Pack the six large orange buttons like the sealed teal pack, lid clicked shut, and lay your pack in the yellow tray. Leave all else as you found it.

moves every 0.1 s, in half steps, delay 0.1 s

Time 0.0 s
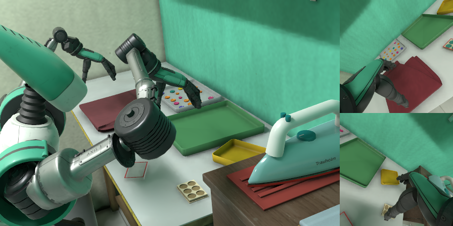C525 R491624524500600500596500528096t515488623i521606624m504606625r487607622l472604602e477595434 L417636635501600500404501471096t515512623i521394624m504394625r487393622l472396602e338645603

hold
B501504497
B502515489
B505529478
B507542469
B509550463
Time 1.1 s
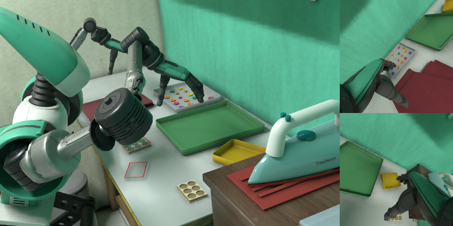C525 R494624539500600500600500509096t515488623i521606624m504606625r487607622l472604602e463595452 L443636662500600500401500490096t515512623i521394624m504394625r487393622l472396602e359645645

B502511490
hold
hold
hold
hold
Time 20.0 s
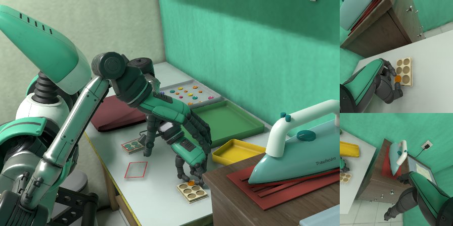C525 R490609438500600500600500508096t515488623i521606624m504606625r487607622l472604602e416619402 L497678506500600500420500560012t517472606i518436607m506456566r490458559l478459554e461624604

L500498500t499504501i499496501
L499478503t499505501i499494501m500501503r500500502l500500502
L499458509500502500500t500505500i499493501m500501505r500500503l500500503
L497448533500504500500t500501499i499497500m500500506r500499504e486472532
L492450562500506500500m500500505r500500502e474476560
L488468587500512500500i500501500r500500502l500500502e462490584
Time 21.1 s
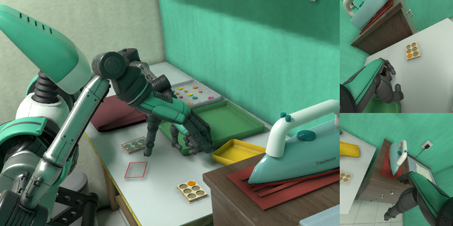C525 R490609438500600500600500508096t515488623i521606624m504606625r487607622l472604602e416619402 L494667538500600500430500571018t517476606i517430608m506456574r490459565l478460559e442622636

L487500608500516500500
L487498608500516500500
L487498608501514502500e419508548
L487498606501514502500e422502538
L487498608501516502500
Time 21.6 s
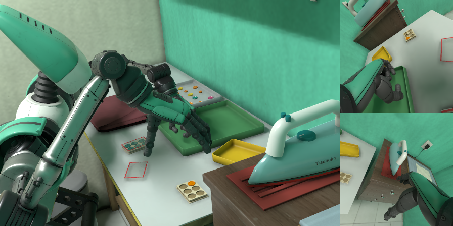C525 R490609438500600500600500508096t515488623i521606624m504606625r487607622l472604602e416619402 L491667567500600500440500580017t517476606i517430608m506456574r490459566l479461559e420625651

L487498608500516500500
L487500608500516500500
L487500608501516502500
L489500608501516502500
L489500608500516500500
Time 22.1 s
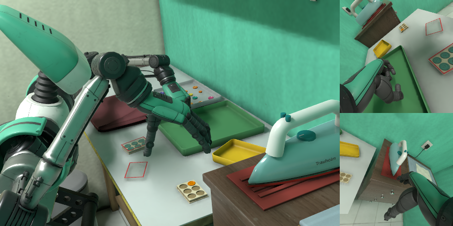C525 R490609438500600500600500508096t515488623i521606624m504606625r487607622l472604602e416619402 L487666596500600500452500588017t517476606i517430608m506456574r490459566l479461559e403627656

L487498608500516500500
L487498606503514501500
L487500606503514501500
L489500608500516500500
L489500608500516500500
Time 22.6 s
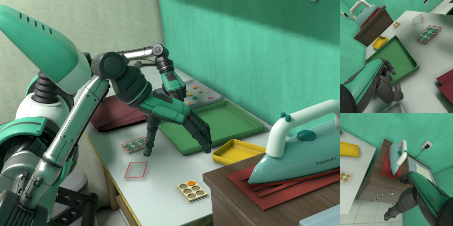C525 R490609438500600500600500508096t515488623i521606624m504606625r487607622l472604602e416619402 L484666625500600500465500594017t517476606i517430608m506456574r490459566l479461559e397627656

L489498608500516500500
L487498608503514501500
L487500608503514501500
L489500608503516501500e539494497
L490502605502516499500
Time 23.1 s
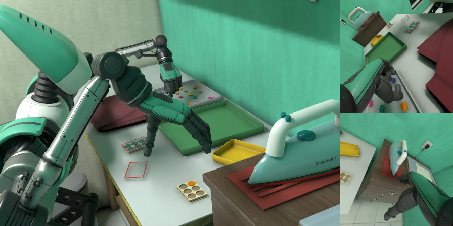C525 R490609438500600500600500508096t515488623i521606624m504606625r487607622l472604602e416619402 L481666654500600499478501598017t517476606i517430608m506456574r490459566l479461559e402627656

L492508592502514499500
L492522575503512501500
L496532548
L498534524
L501522508
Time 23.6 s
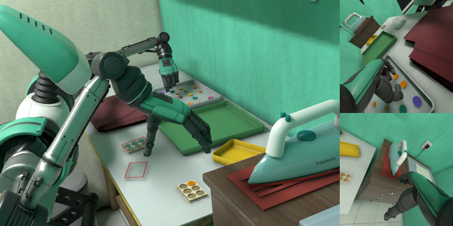C525 R490609438500600500600500508096t515488623i521606624m504606625r487607622l472604602e416619402 L479671674500600500487500599017t517476606i517430608m506456574r490459566l479461559e412628654

L501508502
hold
hold
L500514500
L501528502
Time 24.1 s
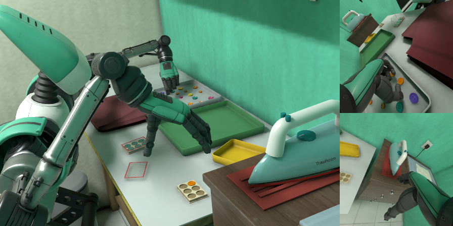C525 R490609438500600500600500508096t515488623i521606624m504606625r487607622l472604602e416619402 L479674674500600501487499599017t517476606i517430608m506456574r490459566l479461559e412628654

L501532502
L500526500
L499514498
hold
hold
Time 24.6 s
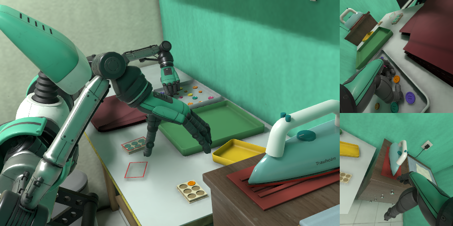C525 R490609438500600500600500508096t515488623i521606624m504606625r487607622l472604602e416619402 L479680675500600501487499599017t517476606i517431607m506456574r490459566l479461559e412630653

Li500499501
Lt500498500i500502501
Lt501495500i501504501
hold
Li500504501
Lt500498500i500504501
Li500504500
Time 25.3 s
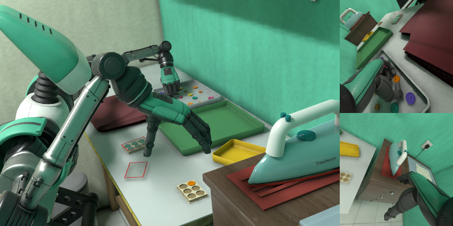C525 R490609438500600500600500508096t515488623i521606624m504606625r487607622l472604602e416619402 L479680674500600500487499599010t518471606i518435607m506456574r490459566l479461559e412630653

Li500500501
Lt500500499i500501499
L499502503t500498499i500503499m500500497r500500497l500500497
L501492502l501500497
L500480500t501497499i501504499m500500497r500500497
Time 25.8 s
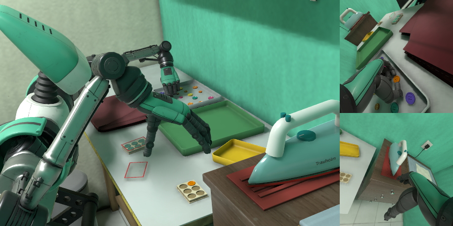C525 R490609438500600500600500508096t515488623i521606624m504606625r487607622l472604602e416619402 L479680675500600501487499599009t517470606i518437607m506456573r490459564l479461558e412630653

L501460496m500500497r500500497l501499498
L500448489t501497499i501504499m500500497l500500498
L502448463500496500500t500497499m500500497r500500497l500500498
L505456435500492500500m500500497r500500497l500500498
L505474411500488500500
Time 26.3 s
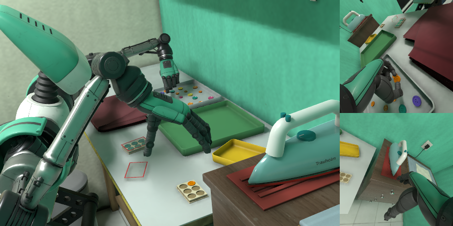C525 R490609438500600500600500508096t515488623i521606624m504606625r487607622l472604602e416619402 L480669669500600501485499599008t518470607i518437608m506456568r490460560l479460554e407627655

L506490396498484501500m500500497r499499498l500499498
L508500389498484501500
L508500389498484501500
L508500389498484501500m500499499r500498499
L508502389497484499500
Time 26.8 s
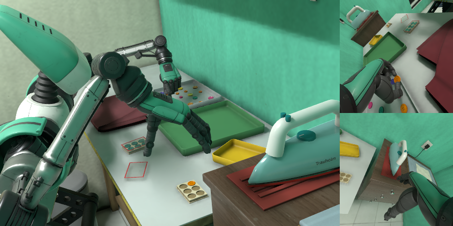C525 R490609438500600500600500508096t515488623i521606624m504606625r487607622l472604602e416619402 L481666641499600501472499596008t518470607i518437608m506456565r490459558l478459552e397627656

L508502389499484498500
L508500389500484500500
L508500389498484501500
L508500391497484499500
L508500391499484498500e525496500
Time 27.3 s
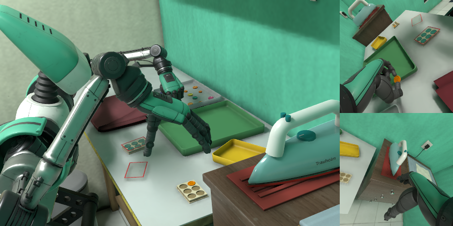C525 R490609438500600500600500508096t515488623i521606624m504606625r487607622l472604602e416619402 L483667612499600501459499591009t518470607i518437608m506455564r490457557l479459552e398627656

L508500391499484498500e535492496
L508500391499486498500
L506502392500486500500
L508502391500484500500
L508500391500484500500
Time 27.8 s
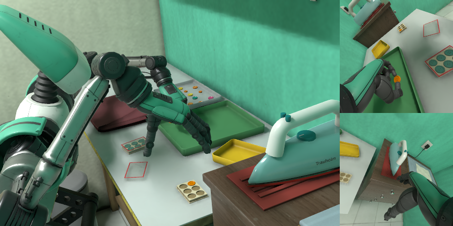C525 R490609438500600500600500508096t515488623i521606624m504606625r487607622l472604602e416619402 L485667583499600501447499585009t518470607i518437608m506455564r490457557l479459552e411626654

L506500392499484498500e574490474
L506500392499484498500e579484466
L508498391499484498500
L508500391500484500500
L508500391500484500500
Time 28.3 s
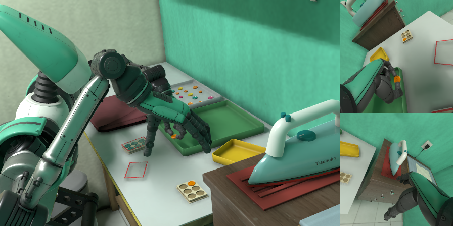C525 R490609438500600500600500508096t515488623i521606624m504606625r487607622l472604602e416619402 L487667553500600501435499576009t518470607i518437608m506455564r490457557l479459552e433624643

L508500391497484499500e582482431
L509498393499484498500e578482422
L509498393499484498500e573486413
L508500391499484498500e567492407
L507500394499484498500e558488399
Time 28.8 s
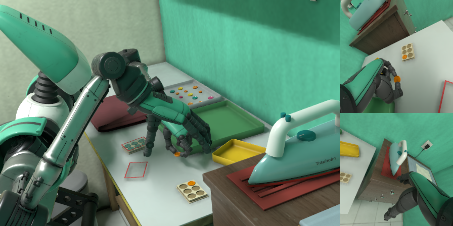C525 R490609438500600500600500508096t515488623i521606624m504606625r487607622l472604602e416619402 L489667524499600501425499566009t518470607i518437608m506455564r490457557l479459552e454620620

L507506404499484498500e545492406
L506512420499486498500e533498418
L502522446
L501528472
L501518491
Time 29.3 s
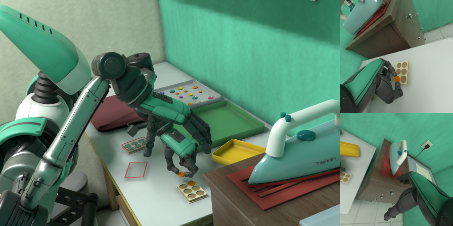C525 R490609437500600500600500508096t515488623i521606624m504606625r487607622l472604602e416619402 L491671503500600501419499558009t518470607i518437608m506455564r490457557l479459552e461620602

hold
L500500500
hold
L500502500
L501512502
L499522503
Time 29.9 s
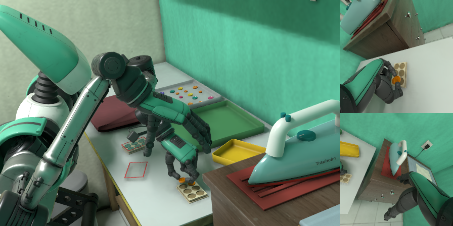C525 R490609438500600500600500508096t515488623i521606624m504606625r487607622l472604602e416619402 L491673502500600500419500558009t518470607i518437608m506455564r490457557l479459552e462621602

L499526503
L500522500
L500512500
hold
hold
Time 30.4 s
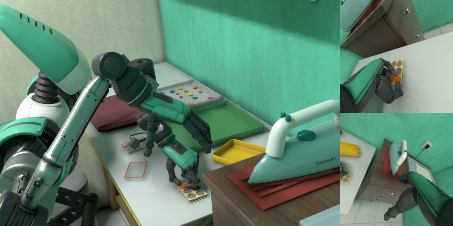C525 R490609438500600500600500508096t515488623i521606624m504606625r487607622l472604602e416619402 L491678502500600500419500558009t518470607i518437608m506455564r490457557l479459552e462624602

L500502500500502500500t500498499i500502499
L500502500500504500500t500500501i500501500
L498502501501504502500t500501500i500499500
Lt500502500i500498500
Lt500503500i500497500
L500502500
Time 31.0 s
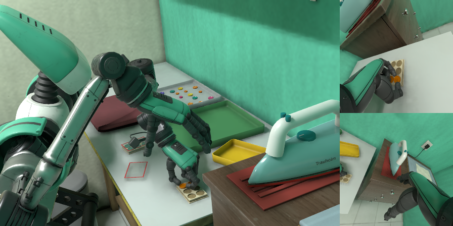C525 R490609438500600500600500508096t515488623i521606624m504606625r487607622l472604602e416619402 L491678502499600500420499560010t518471607i518437607m506455564r490457557l479459552e462624602

Li500497501
Lt500502500
hold
L498496501t499505501i499494501
L499476503t499503500i498493501m500501505r500502504l500502502
L500456513t499501500m500500506r500501504l500501505e494474513
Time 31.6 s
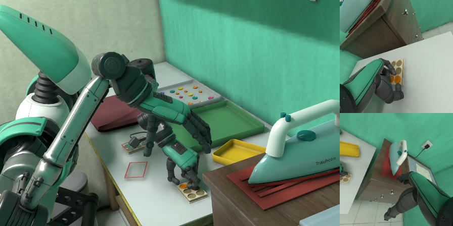C525 R490609438500600500600500508096t515488623i521606624m504606625r487607622l472604602e416619402 L491676503499600500420499560019t517477607i518430608m506456565r490458558l478460553e462623603

L498446541i499499500m500500506r500500504e484470539
L495452572i500502500m500500505r500500504l501500503e472478571
L495472595500502500500m500501504r500500502l501501502e461494588
L497490607m500501503r500500502l500500502e449502596
L495498612r500500502l500500502e439508598
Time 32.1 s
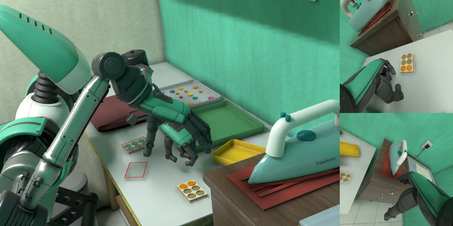C525 R490609438500600500600500508096t515488623i521606624m504606625r487607622l472604602e416619402 L490667522500600500420500560017t517476607i517430608m506457573r490458563l479461558e453619621

L492500611501502502500m500500501e431512594
L494500610r500501501e424510586
L496500609r500501501e419510577
L494498610e414512568
L494498610501502502500e409512562
